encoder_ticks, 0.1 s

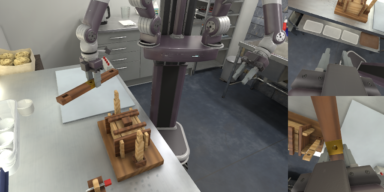R joints 43 31 12 102 0 35 -5, 352 -461 224, 0 1 -100, -62 -79 0, 40. L joints 29 2 45 105 61 49 -141, 397 205 273, 31 -59 -75, -89 -46 0, 36. Torso joints 797. Base. Camera 1088 -285 673, -81 7 -58, 5 100 4
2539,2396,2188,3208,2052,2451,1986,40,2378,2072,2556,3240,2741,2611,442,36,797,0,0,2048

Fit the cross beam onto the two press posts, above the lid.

2463,2393,2175,3190,2061,2481,1896,0,2379,2072,2557,3240,2740,2612,441,36,797,0,0,2048
